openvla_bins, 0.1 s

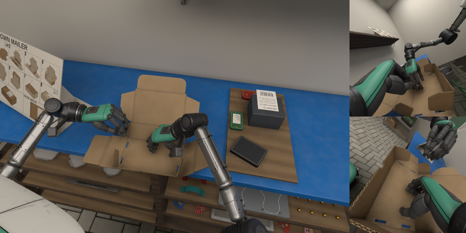R -45 128 819, 0 66 75, -94 -24 22, 50, tips 14 15 125, 21 80 125, 4 80 125, -12 80 122, -27 82 110. L -173 54 755, 64 61 47, -77 46 44, 0, tips 15 -41 124, 21 -50 125, 4 -50 125, -12 -51 122, -27 -53 109. Base. Camera 1513, 0 -67 -74

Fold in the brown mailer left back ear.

127 117 113 128 128 128 116 128 127 129 128 127 127 128 128 128 128 128 128 128 128 128 126 126 130 115 125 126 0 128 128 128 128 128 128 128 128 128 128 128 128 128 128 128 128 128 128
